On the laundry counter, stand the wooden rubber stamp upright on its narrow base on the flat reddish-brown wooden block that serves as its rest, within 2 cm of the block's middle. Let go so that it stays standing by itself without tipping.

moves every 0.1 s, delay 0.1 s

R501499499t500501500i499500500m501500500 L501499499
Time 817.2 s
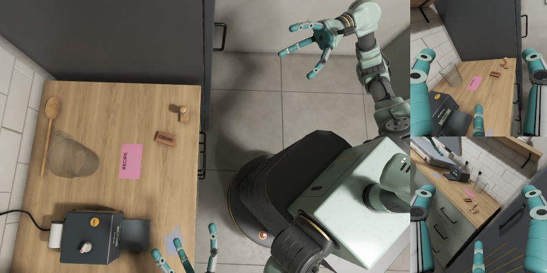C578 R566679353413507451451499587142t500418647i571541647m429541647e655731363 L485676223462507592590479539142t500582647i571459647m429459647e534730142

R495501497501500499500t500509500i492496500m508496500
R486504493504501498500t500512500i490494500m510494500
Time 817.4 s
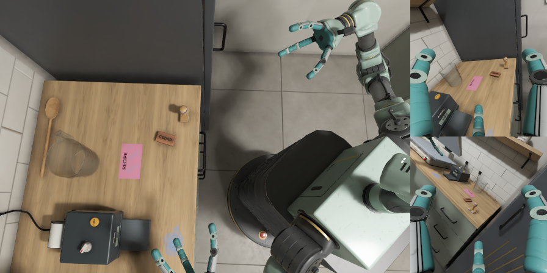C578 R566679353413507451451499587142t500419647i570540647m430540647e655731363 L485676223462507592590479539142t500582647i571459647m429459647e534730142

R473508488507502495500t500511500i491494500m509494500
R461512483510503493500t500507499i491495499m509495499
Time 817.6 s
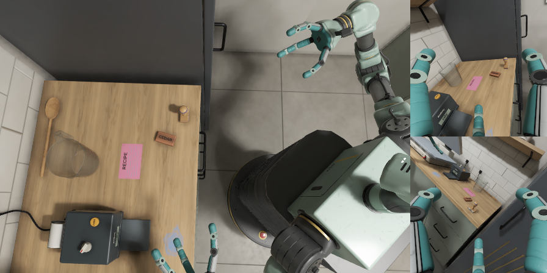C578 R563680353413509452451498587127t500429647i562536647m438536647e654731364 L485676223462507592590479539142t500582647i571459647m429459647e534730142

R451516478512504491500t500506500i491495500m509495500
R446518476513504491500t500505500i491495500m509495500e460486513
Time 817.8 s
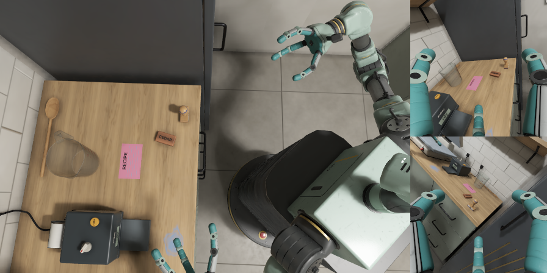C578 R557683350413516454453496588115t500433647i556533647m444533647e651729365 L485676223461507592590479539142t500582647i571459647m429459647e534730142

R443519475514504490500t500506500i490494500m510494500e454485513
R443520475514504490500t500507500i492495500m508495500e449484511
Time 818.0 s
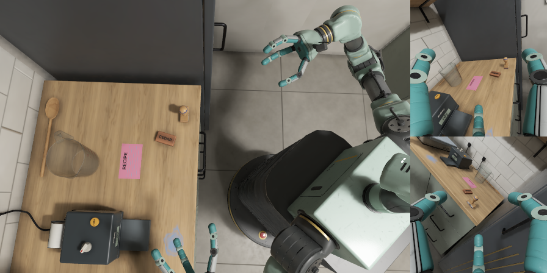C578 R547686346413523457454492588105t500437647i551530647m449530647e646726368 L485676223461507592590479539142t500582647i571459647m429459647e534730142

R443521475514504490500t500508500i496498500m504498500e446483508
R443522475514505490500t500508500i498499500m502499500
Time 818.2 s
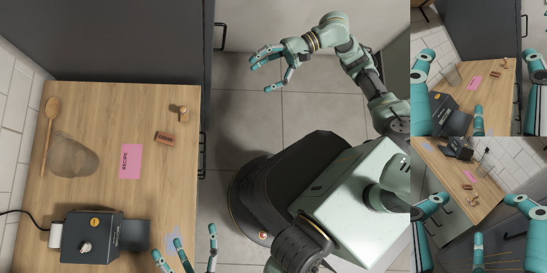C578 R538690342414532461455487589094t500441647i546526647m454526647e638724370 L485676223461507592590479539142t500582647i571459647m429459647e534730142

R443523476515505490500t500499500i495497500m505497500
R443524476515505490500t500507500i483490498m517490498
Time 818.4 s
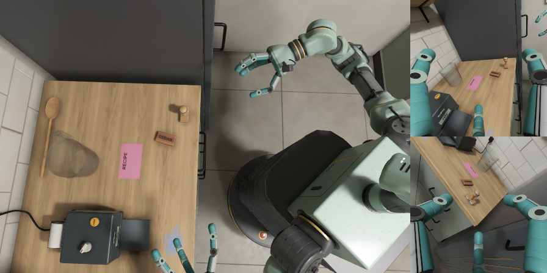C578 R528694339415539466457483588090t500446647i545526647m455526647e629721371 L485676223461507592590479539142t500582647i571459647m429459647e534730142

R443525477515504490500t500503500i500500499m500500499
R444526477514504490500t500502500i502501500m498501500e440481490
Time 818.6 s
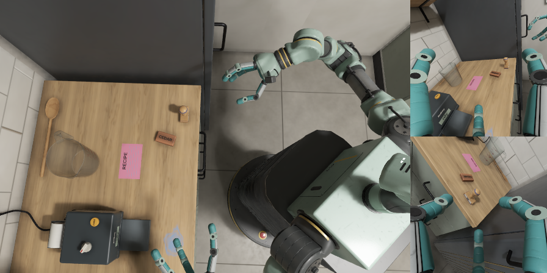C578 R519698335416547471458478588074t500448647i536521646m464521646e620718371 L485676223461507592590479539142t500582647i571459647m429459647e534730142

R446528479514504490500t500500499i508505501m492505501e442483486
R448530480514505490500t500501500e444484483
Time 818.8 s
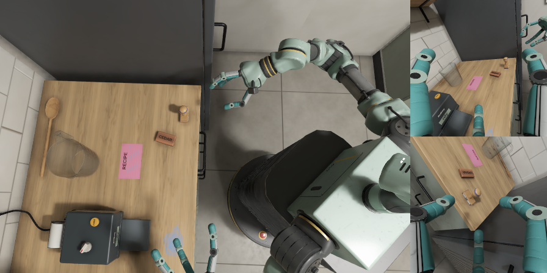C578 R510703332419554477458474587081t500448647i541524646m459524646e610714370 L485676223461507592590479539142t500582647i571459647m429459647e534730142

R454530483513504491500t500501500e451486482
R461528486512504492500
